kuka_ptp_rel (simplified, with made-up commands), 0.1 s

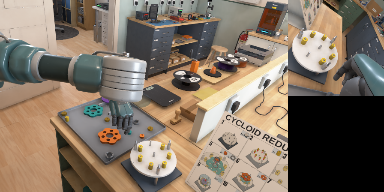R joints 100 61 -120 121 -106 107 -13, 390 -318 137, -1 -2 -100, -29 -96 2, 15, tips 15 26 125, 15 68 125, 6 43 74, -10 40 66, -21 39 60. Torso joints 777. Base. Camera -46 -775 659, 65 56 -51, 70 -70 12

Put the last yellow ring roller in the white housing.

PTP_REL {A1 -1.79, A2 -3.48, A3 0.54, A4 0.91, A5 0.97, A6 -0.39, A7 3.95}
GRIP(15.4)
SET_torso({t1 2.6})
